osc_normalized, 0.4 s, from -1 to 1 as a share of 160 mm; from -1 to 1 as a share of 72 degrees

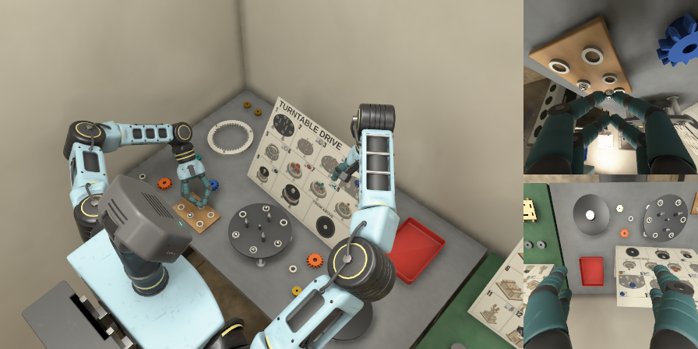R 554 -118 379, 0 0 -100, 0 100 0, 112, tips 19 -66 131, 19 66 131, -19 66 131, -19 -66 131. L 387 328 57, -26 -63 -73, 93 -38 0, 10, tips 18 11 131, 19 -15 130, -19 -7 131, -19 6 130. Base. Camera -69 -455 1310, 42 45 -79, 70 -71 -4

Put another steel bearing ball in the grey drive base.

[0.000, 0.000, 0.000, 0.000, 0.000, 0.000, -1.00, 0.000, 0.000, 0.000, 0.000, 0.000, 0.000, 0.000, 0.000, 0.000, 0.000, 0.000, 0.000, 0.056, -0.150, 0.092, 0.000, -0.001, -0.100, 1.00, 0.000, 0.000, 0.000, 0.000, 0.000, 0.000, 0.000, 0.000, 0.000, 0.000, 0.000, 0.000, 0.000, 0.000, 0.000]
